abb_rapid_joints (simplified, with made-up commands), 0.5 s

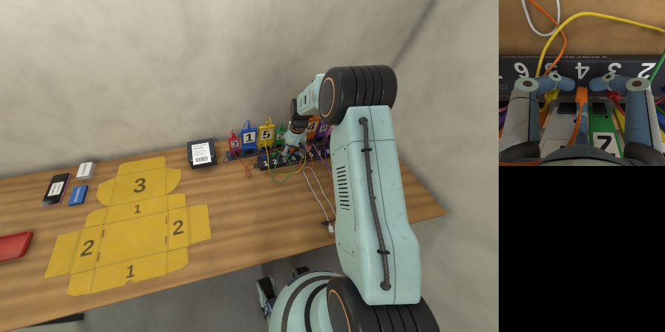R joints 13 47 83 0 44 -72, 542 -136 818, -2 -3 -100, 52 86 -4, 25, tips 0 -20 133, 18 11 132, -18 10 133. Torso joints 270. Base. Camera 44 193 1509, 56 -14 -82, -24 -97 0
MoveAbsJ [12.6,47.0,82.5,0.0,43.6,-71.5], v10, fine, tool0;
g_MoveTo 25.0;
Set_thumb [0.0,-20.5,132.5];
Set_index [17.7,10.5,132.4];
Set_middle [-17.8,10.3,132.7];
Set_torso [269.7];
Set_base [0.0,0.0,0.0];

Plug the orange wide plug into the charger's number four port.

MoveAbsJ [13.4,45.3,83.3,2.7,43.7,-74.8], v30, fine, tool0;
g_MoveTo 13.0;
Set_thumb [0.0,-14.2,132.6];
Set_index [12.1,6.9,132.6];
Set_middle [-11.3,6.7,132.8];
Set_base [-0.1,0.0,0.0];
